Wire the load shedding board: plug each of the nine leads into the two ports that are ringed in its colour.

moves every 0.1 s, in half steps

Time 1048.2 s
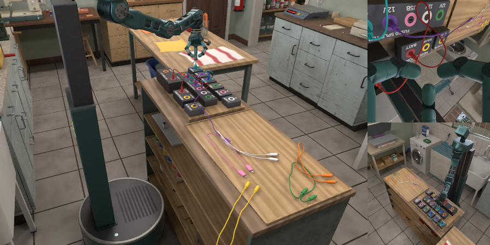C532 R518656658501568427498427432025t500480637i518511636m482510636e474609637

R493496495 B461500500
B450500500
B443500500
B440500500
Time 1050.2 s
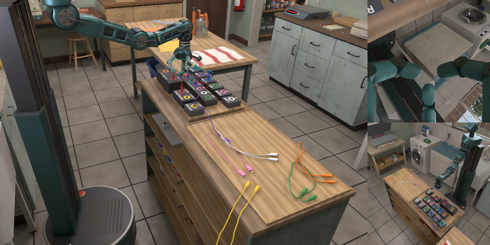C532 R496656596477568430476427436025t500480637i518510636m482510636e448609591

B503500422
B504500422
B504500425
B503500430
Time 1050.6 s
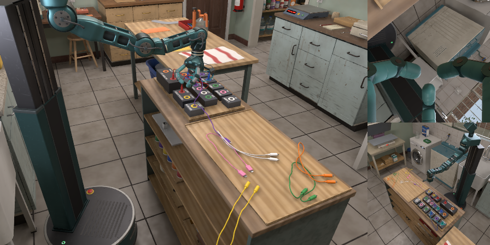C532 R505655564462568438462427443025t500480637i518510636m482510636e457609570

B503500435
B503500442
B503500451
B502500460
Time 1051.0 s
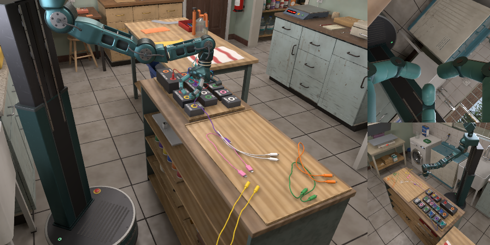C532 R506656538451568446452427451025t500480637i518510636m482510636e461609552

R499500503 B501500471
R500500504 B501500482
B501500493
R502498504 B508500499
